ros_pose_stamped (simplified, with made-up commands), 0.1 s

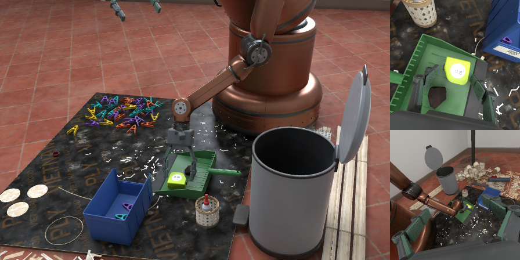R 569 -51 601, -7 84 -54, 100 9 1, 138. L 611 243 51, 31 34 -89, 74 -67 0, 92. Camera 1107 1324 1055, -39 -73 -56, -87 50 -4
right_pose: {position: {x: 0.5694, y: -0.0514, z: 0.6006}, orientation: {x: -0.588, y: -0.650, z: -0.328, w: 0.353}}
right_gripper: {position: 0.1380}
left_pose: {position: {x: 0.6107, y: 0.2427, z: 0.0514}, orientation: {x: -0.888, y: -0.395, z: -0.215, w: 0.096}}
left_gripper: {position: 0.0920}

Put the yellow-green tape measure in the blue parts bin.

right_pose: {position: {x: 0.5695, y: -0.0512, z: 0.6004}, orientation: {x: -0.588, y: -0.650, z: -0.328, w: 0.353}}
left_pose: {position: {x: 0.6106, y: 0.2430, z: 0.0510}, orientation: {x: -0.888, y: -0.396, z: -0.215, w: 0.093}}
